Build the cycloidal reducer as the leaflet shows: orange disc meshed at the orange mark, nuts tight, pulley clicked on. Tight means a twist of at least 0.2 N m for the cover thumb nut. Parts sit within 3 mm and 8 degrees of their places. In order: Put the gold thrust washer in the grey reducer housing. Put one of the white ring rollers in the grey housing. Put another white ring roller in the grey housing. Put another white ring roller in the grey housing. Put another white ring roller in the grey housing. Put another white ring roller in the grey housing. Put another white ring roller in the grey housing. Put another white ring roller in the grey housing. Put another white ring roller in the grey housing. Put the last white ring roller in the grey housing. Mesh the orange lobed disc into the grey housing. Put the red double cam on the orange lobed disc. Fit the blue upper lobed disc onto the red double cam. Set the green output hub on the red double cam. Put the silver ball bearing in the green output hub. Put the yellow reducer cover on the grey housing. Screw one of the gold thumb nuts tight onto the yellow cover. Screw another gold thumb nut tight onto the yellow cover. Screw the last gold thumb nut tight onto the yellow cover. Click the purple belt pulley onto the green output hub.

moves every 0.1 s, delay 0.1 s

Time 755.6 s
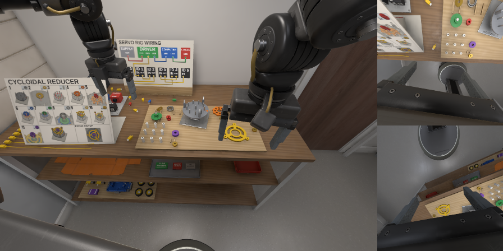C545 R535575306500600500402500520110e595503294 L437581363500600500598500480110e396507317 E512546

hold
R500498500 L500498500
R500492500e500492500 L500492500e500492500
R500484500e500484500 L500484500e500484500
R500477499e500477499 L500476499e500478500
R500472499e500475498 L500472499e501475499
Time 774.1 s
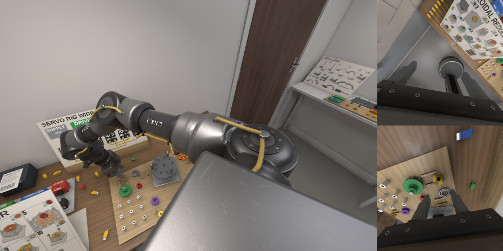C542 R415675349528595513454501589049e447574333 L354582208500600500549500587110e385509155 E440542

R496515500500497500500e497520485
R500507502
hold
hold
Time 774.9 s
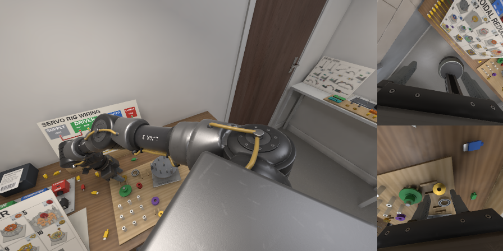C542 R414681349529595513451502587049e445582325 L354582208500600500549500587110e385509155 E440542

R500515500498500498500e498529472
R501513499e500525478
R501508499e501512491
hold
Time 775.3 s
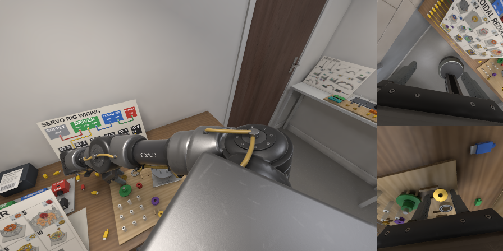C542 R415686349531594512451505587049e445591318 L354582208500600500549500587110e385509155 E440542

hold
hold
R500500500500500500480
hold
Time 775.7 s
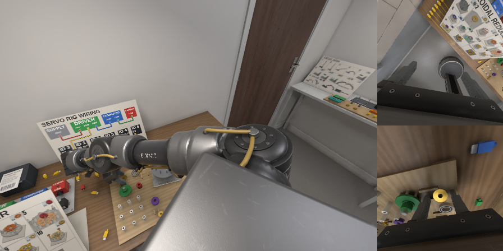C542 R414686348531595512451505587045e445591318 L354582208500600500549500587110e385509155 E440542

hold
hold
R500499500
R500493501500500500494
R503486502
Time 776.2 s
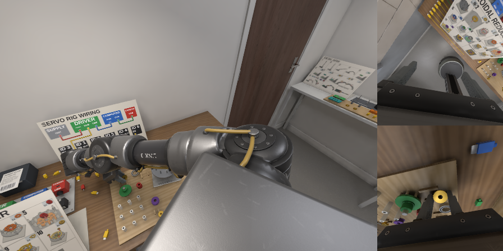C542 R414685348531594512451505587034e445590318 L354582208500600500549500587110e385509155 E440542

R509479502500500501500
R514475502499500502500e516460557
R519471504498500504500e524456563
R529470505497500505500
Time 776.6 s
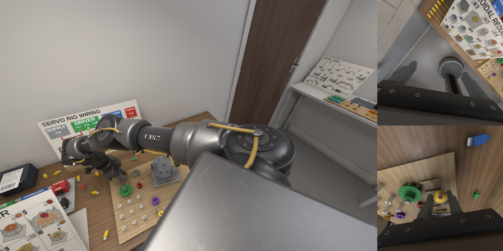C542 R419676350528595512451504587034e451575338 L354582208500600500549500587110e385509155 E440542

R536468506497501506500
R540465507497501506500
R544464508496500506500
R547468508496500507500
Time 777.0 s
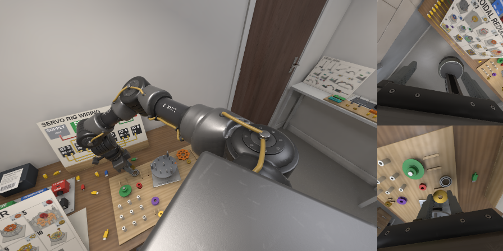C542 R432664352519598509451502587034e470561362 L354582208500600500549500587110e385509155 E440542

R550475509496501507500
R554488509496501507500
R555501510496501508500
R549514508496500507500
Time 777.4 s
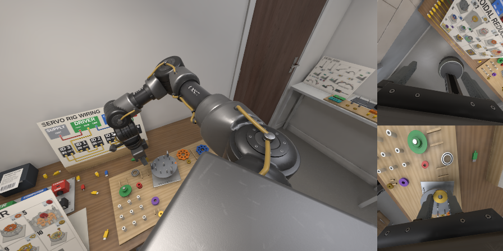C542 R452655356509600504451501587034e497557377 L354582208500600500549500587110e385509155 E440542

R540520507497500506500 L500500500
R528520505498500504500
R516514503
R507507501
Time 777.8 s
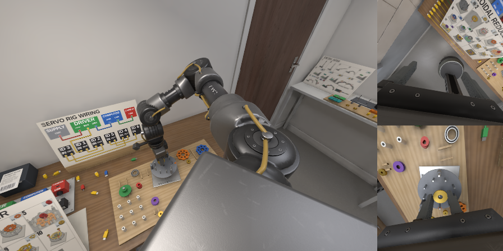C542 R467663359501600500451500587034e513561381 L354582208500600500549500587110e385509155 E440542

R502502500500500501500
hold
hold
hold
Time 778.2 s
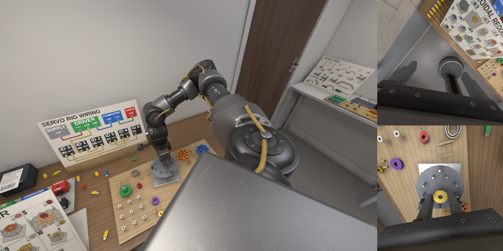C542 R467664359500600500451500587034e514562381 L354582208500600500549500587110e385509155 E440542

R499501499500500499500
R498502498501500497500
R498503498
R499503499
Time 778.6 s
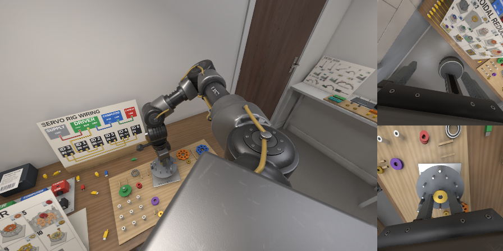C542 R467664359502600501451500587034e511562381 L354582208500600500549500587110e385509155 E440542

R500504500
R501505500
R501505500
R500505500
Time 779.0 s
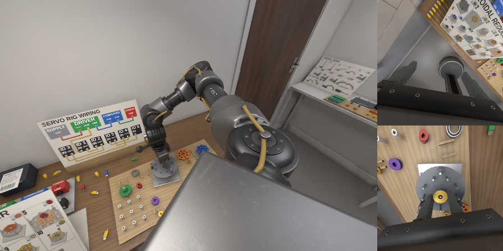C542 R467666359502600501451500587034e511563381 L354582208500600500549500587110e385509155 E440542

R499505500
R500505500
R500505500
R500505500
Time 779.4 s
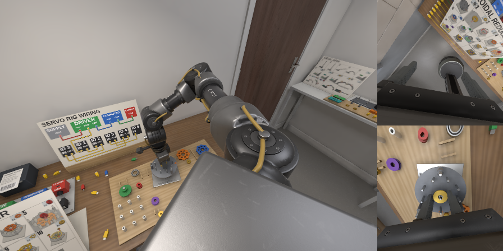C542 R467668359502600501451500587034e510565380 L354582208500600500549500587110e385509155 E440542

R500505500
R500505500
R500505500
R501504500
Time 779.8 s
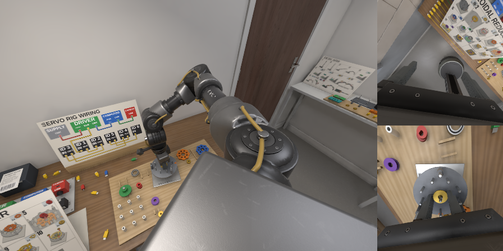C542 R467670359502600501451500587034e510566380 L354582208500600500549500587110e385509155 E440542

R501503500
hold
R500501500500500499514
R500501500500500499507
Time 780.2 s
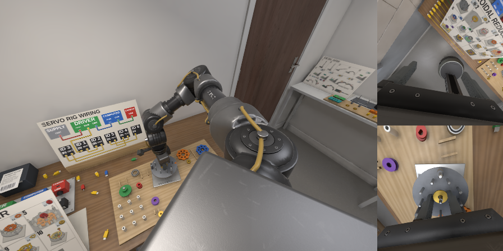C542 R467671359502600501451500587034e509566380 L354582208500600500549500587110e385509155 E440542

hold
R499500501
hold
hold
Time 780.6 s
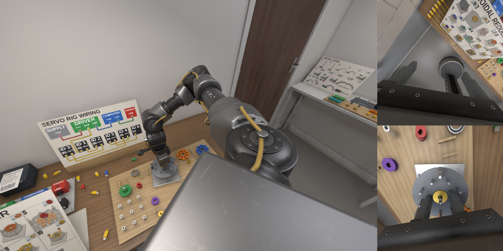C542 R467671359503600501451501587041e509566380 L354582208500600500549500587110e385509155 E440542

hold
hold
hold
R500492500
R500482500
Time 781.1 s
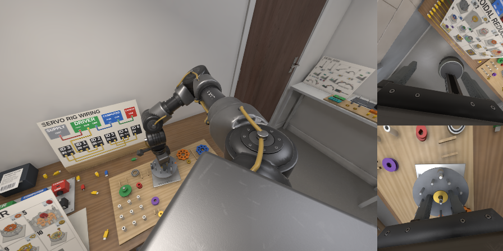C542 R467669359503600501451501587041e509566380 L354582208500600500549500587110e385509155 E440542

R499472499
R497468495500500500493
R488470483
R478476470499500500487
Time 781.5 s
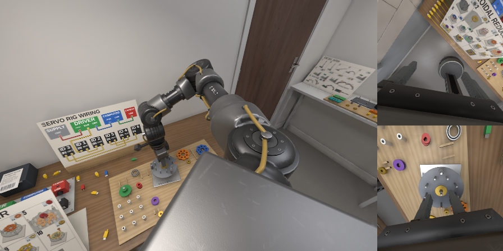C542 R465659356502600501451500587040e509560381 L354582208500600500549500587110e384509155 E440542

R469489459
R465504453500500501500e448505484
R466521454e445515479
R469531457499500501500
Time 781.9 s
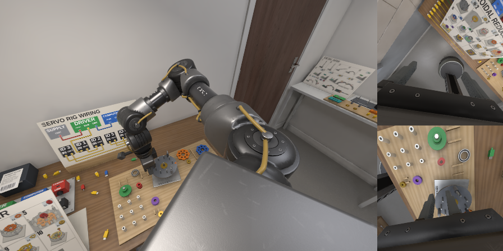C542 R451661337502600501451500587028e490561375 L354582208500600500549500587110e385509155 E440542

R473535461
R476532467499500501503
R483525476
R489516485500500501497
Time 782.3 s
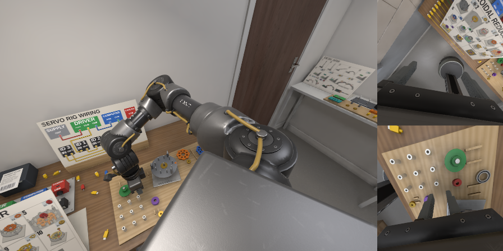C542 R442672325501600499451501587031e476572365 L354582208500600500549500587110e385509155 E440542

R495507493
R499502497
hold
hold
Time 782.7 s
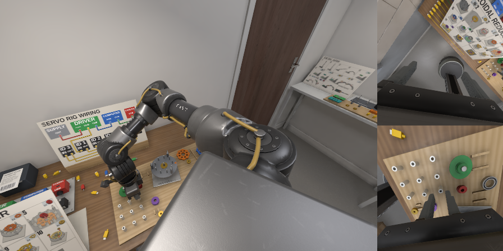C542 R441674323501600499451501587027e474574364 L354582208500600500549500587110e385509155 E440542

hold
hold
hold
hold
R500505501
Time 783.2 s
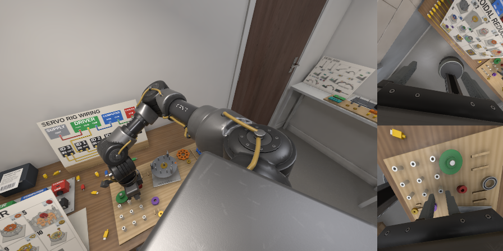C542 R441674323501600499451501587027e474574364 L354582208500600500549500587110e385509155 E440542

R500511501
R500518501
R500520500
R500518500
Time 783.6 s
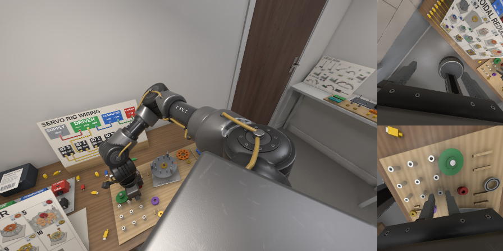C542 R441679323501600499451501587027e474578363 L354582208500600500549500587110e385509155 E440542

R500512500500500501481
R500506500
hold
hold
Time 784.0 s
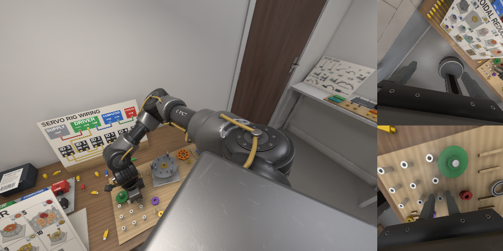C542 R441683323500600499451501587017e474580362 L354582208500600500549500587110e385509155 E440542

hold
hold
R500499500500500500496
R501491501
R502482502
